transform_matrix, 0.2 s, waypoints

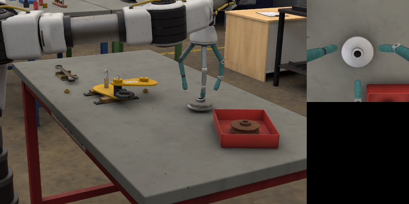R 659 -21 68, 0 0 -100, 65 -76 0, 96, tips 0 -55 200, 47 28 200, -47 27 200. Base. Camera 35 -1388 516, 31 90 -31, 95 -32 1
matrix: 0.756 0.654 0.000 0.659 0.654 -0.756 -0.001 -0.021 -0.001 0.001 -1.000 0.068; gripper: 0.096; thumb: 0.000 -0.055 0.200; index: 0.047 0.028 0.200; middle: -0.047 0.027 0.200
base: 0.000 0.000 0.000

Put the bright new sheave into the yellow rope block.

matrix: 0.756 0.655 0.001 0.659 0.655 -0.756 0.002 -0.015 0.002 0.000 -1.000 0.067; index: 0.047 0.027 0.200; middle: -0.048 0.027 0.200
